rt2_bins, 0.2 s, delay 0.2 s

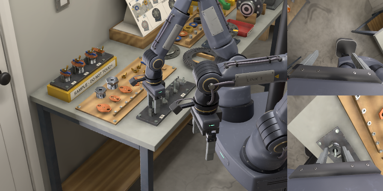R 358 -258 47, 0 0 -100, 25 -97 0, 46. L 342 286 309, 0 0 -100, 0 -100 0, 110. Base. Camera 718 1267 1210, -17 -80 -58, -98 21 -1

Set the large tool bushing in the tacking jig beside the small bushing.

0 130 123 152 128 128 130 147 128 128 128 128 128 128 0 128 128 128
